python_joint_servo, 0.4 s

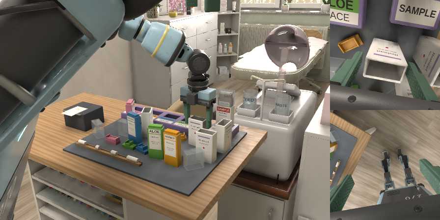R joints 154 -2 -83 55 -57 115 -112, 431 32 506, 0 0 -100, 0 -100 0, 110. L joints -37 133 26 75 125 -59 50, 547 478 94, 0 0 -100, 68 -73 1, 72. Torso joints 437. Base. Camera 288 -479 534, 14 92 -37, 99 -17 -4
right.servo_j([2.680, -0.039, -1.448, 0.966, -0.995, 2.007, -1.959])
right.gripper.move(0.110)
left.servo_j([-0.647, 2.325, 0.447, 1.309, 2.185, -1.022, 0.866])
left.gripper.move(0.072)
torso.move(0.437)
base.move(0.000, 0.000, 0.000)

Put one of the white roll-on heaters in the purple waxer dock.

left.servo_j([-0.648, 2.325, 0.448, 1.307, 2.185, -1.022, 0.865])
left.gripper.move(0.055)
